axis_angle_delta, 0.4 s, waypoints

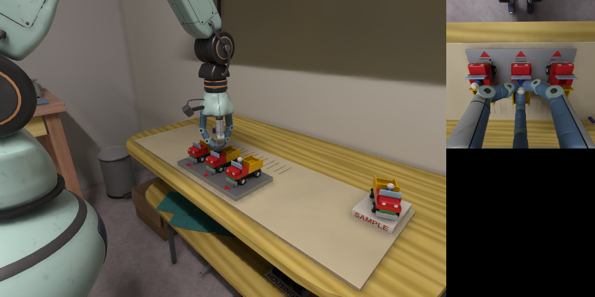R 414 -3 105, 1 0 -100, 51 86 0, 7, tips 0 -11 146, 11 6 146, -10 6 146. Base. Camera -1 -508 384, 59 69 -41, 75 -66 -2

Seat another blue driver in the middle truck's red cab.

position: 0.3 0.0 -0.8; gripper: 0.0; thumb: 0.0 0.5 -0.3; index: -0.6 -0.4 -0.3; middle: 0.6 -0.4 -0.3
base: 0.0 0.0 0.0
